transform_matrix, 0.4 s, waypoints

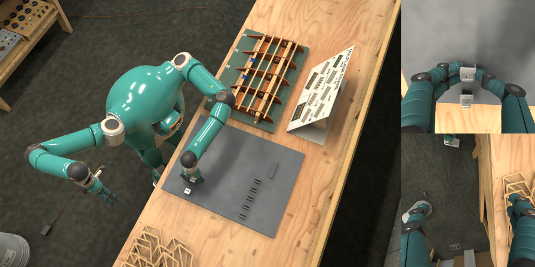R 225 -455 236, 4 3 -100, 98 18 5, 126, tips 0 -75 146, 12 74 147, -12 74 147. L 407 -118 34, 0 0 -100, 95 30 0, 20, tips 0 18 144, 12 -19 146, -12 -19 146. Base. Camera 911 -470 1681, -35 30 -89, 73 68 -6
right matrix: -0.180 0.983 0.042 0.225 0.984 0.179 0.026 -0.455 0.018 0.046 -0.999 0.236; gripper: 0.126; thumb: 0.000 -0.075 0.146; index: 0.012 0.074 0.147; middle: -0.012 0.074 0.147
left matrix: -0.300 0.954 0.001 0.407 0.954 0.300 -0.002 -0.118 -0.002 0.000 -1.000 0.034; gripper: 0.020; thumb: 0.000 0.018 0.144; index: 0.012 -0.019 0.146; middle: -0.012 -0.019 0.146
base: 0.000 0.000 0.000

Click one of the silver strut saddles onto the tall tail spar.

right matrix: -0.180 0.983 0.042 0.225 0.984 0.179 0.026 -0.455 0.018 0.047 -0.999 0.236
left matrix: -0.300 0.954 0.001 0.405 0.954 0.300 -0.002 -0.099 -0.002 0.001 -1.000 0.078; gripper: 0.005; thumb: 0.000 -0.006 0.132; index: 0.012 0.002 0.138; middle: -0.012 0.001 0.138
